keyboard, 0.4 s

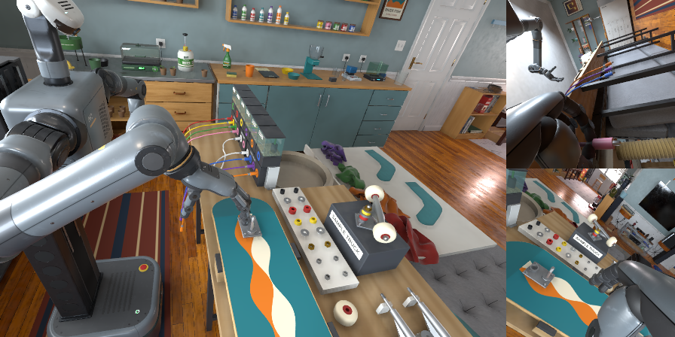R -35 395 407, 0 100 -1, 98 0 21, 96, tips 17 -13 122, 29 106 123, 6 107 125, -18 107 121. L -278 821 1095, 97 22 -6, -3 39 92, 0, tips 16 -35 107, 24 -51 108, 6 -44 68, -13 -40 60. Base. Camera 1570, 7 56 82, 99 -12 0

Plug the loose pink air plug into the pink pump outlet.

L> a20 r57 s5 i2 e3 l2 middle 0 0 -2 ring 0 -1 -1
